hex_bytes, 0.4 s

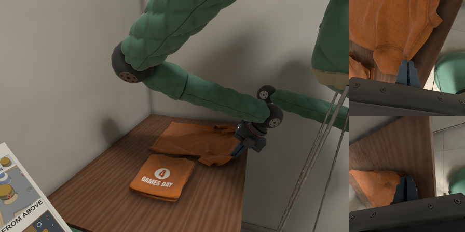R 322 467 969, -47 86 18, 81 51 -30, 3. L 227 468 718, -47 86 18, 81 51 -30, 2. Base. Camera 501, -1 38 93, 100 4 0

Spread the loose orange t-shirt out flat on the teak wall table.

8018598157ED7EB80BFC780B8568167EA7F9806FB4800800800
